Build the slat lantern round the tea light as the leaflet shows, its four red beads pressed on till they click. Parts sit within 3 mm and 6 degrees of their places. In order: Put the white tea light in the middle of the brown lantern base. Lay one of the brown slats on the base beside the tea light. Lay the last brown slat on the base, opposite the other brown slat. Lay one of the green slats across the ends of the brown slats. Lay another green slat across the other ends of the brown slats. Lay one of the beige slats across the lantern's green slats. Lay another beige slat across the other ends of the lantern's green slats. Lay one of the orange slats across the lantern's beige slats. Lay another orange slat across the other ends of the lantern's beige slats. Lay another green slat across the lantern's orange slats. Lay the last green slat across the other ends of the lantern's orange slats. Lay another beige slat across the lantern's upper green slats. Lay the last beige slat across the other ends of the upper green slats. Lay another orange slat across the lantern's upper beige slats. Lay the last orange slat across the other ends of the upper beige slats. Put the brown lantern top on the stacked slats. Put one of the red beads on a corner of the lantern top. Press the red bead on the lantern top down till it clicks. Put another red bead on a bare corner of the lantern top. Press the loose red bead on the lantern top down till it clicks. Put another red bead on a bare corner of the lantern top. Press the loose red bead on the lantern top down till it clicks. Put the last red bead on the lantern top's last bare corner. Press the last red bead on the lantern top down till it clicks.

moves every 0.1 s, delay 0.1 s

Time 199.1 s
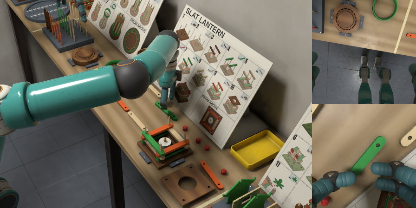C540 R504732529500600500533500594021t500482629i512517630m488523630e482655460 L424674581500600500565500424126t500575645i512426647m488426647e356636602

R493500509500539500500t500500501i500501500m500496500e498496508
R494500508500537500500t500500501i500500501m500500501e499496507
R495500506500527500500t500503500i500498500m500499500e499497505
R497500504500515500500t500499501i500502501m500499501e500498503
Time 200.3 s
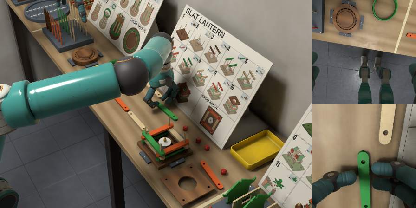C540 R500739532500600500579500562019t500482630i512518631m488518631e481657463 L424674581500600500565500424126t500575645i512426647m488426647e356636602

hold
hold
Rt500504500i500496500m500496500
Rt500505500i500495500m500495500
Ri500495500m500495500
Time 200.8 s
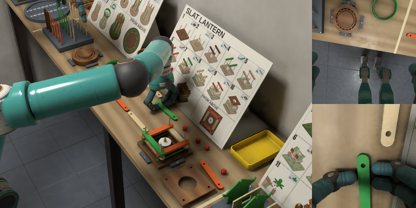C540 R500740533500600500579500562014t500484630i512515631m488516631e481658463 L424674581500600500565500424126t500575645i512426647m488426647e356636602

Rt500504500i500495500m500495500
Rt500498500i500499500m500498500
R500501500t500500498i500499499m500499499
Rt500502497i500498498m500498498
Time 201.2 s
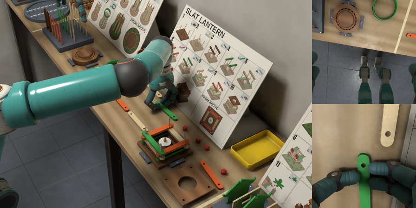C540 R500740533500600500579500562011t500485630i512513631m488513631e481658463 L424674581500600500565500424126t500575645i512426647m488426647e356636602

hold
Rt500503499i500497499m500497499
Rt500504499
Ri500496499
R500500500t500505498m500496499
R500497500
R500492500t500504498
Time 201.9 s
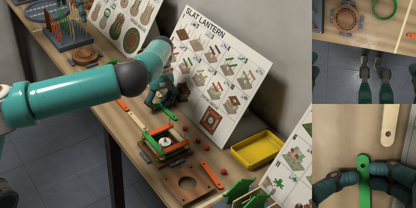C540 R500740532500600500579500562010t500485630i512513631m488512631e481658463 L424674581500600500565500424126t500575645i512426647m488426647e356636602

R500482499i500497498m500497498
R501472495t500503498e499483493 Le500501500
R506466482500502500500
R510464468500503500500m500498499
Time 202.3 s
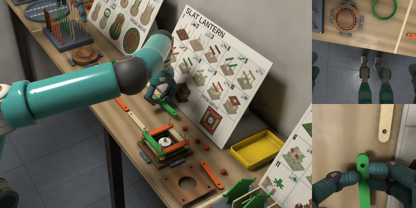C540 R501729529500600500579500561010t500485630i512512630m488512630e481651459 L424674582500600499565500424126t500575645i512426647m488426647e356636602

R513465460500503501500i500498499
R514468457500503501500
R515477454499503500500e496489460
R516487453499503500500e495493462
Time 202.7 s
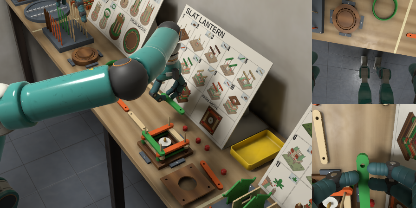C540 R507716513500600501582499558010t500485630i512512630m488512630e481645441 L424674581500600499565500424126t500575645i512426647m488426647e356636602

R513496461e496499470
R510501472500502501500e497501479
R505502486
R502501496
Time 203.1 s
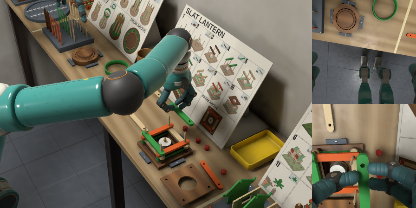C540 R512714498500600500584500555010t500485630i512512630m488512630e480645431 L424674581500600500565500424126t500575645i512426647m488426647e356636602

hold
hold
R492504495
R486508490
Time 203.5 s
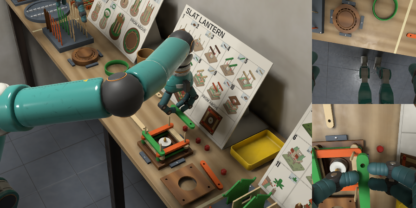C540 R510716496500600500584500555010t500485630i512512630m488512630e479645430 L424674582500600500565500424126t500575645i512426647m488426647e356636602

R490509492
R497509497
R500510500
R500511500
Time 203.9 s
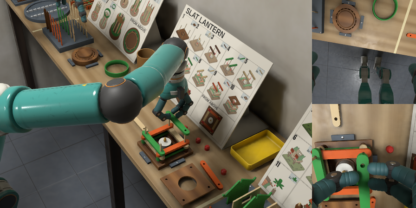C540 R509720495500600500584500555010t500485630i512512630m488512630e479647427 L424674581500600500565500424126t500575645i512426647m488426647e356636602

R500515500
R500519500
R500518500
R500513501500500499500
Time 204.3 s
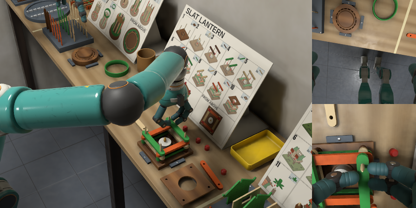C540 R509726495499600500584500555010t500485629i512512630m488512630e480649428 L424674581500600500565500424126t500575645i512426647m488426647e356636602

R500506500
R500502500
hold
R500500500
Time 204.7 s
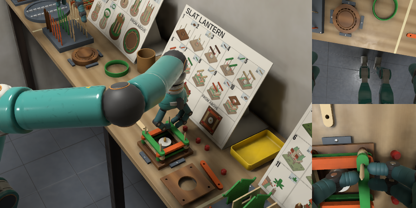C540 R509728495500600500584500555010t500485629i512513631m488512631e480650428 L424674581500600500565500424126t500575645i512426647m488426647e356636602

Rt500502499i500498499
Rt500501500i500499500m500499500
Rt500499500i500501500m500501500
Rt500498500i500502500m500502500
Rt500496500i500504500m500504500
Ri500504500m500504500
hold
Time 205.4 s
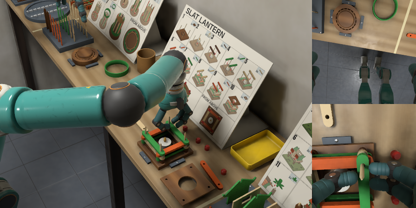C540 R509728495500600500584500555017t500482629i512516631m488516631e480650428 L424674581500600500565500424126t500575645i512426647m488426647e356636602

Ri500502500m500502500
hold
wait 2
R500494500
R500486500
